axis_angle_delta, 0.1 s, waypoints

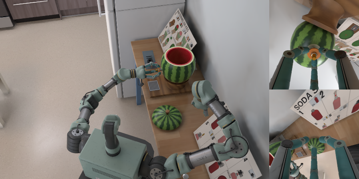R 419 -338 1110, 32 -11 -94, -80 50 -33, 33, tips 0 -25 146, 21 12 146, -21 12 146. L 734 8 969, 51 -86 0, 51 31 -80, 31, tips 0 23 147, 21 -12 146, -21 -11 147. Base. Camera -505 -345 2286, 60 25 -76, 36 -93 -3

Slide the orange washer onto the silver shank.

right position: 0.0 0.0 0.0; rotation: 0.83 0.44 -0.34 0.2; gripper: 3.3; thumb: 0.0 0.0 0.0; index: 0.0 0.0 0.0; middle: 0.0 0.0 0.0
left position: 0.2 -0.1 0.1; rotation: -0.47 0.87 0.15 0.6; gripper: 1.7; thumb: 0.0 -1.1 -0.4; index: -1.3 0.8 -0.6; middle: 1.3 0.8 -0.6
base: 0.0 0.0 0.0
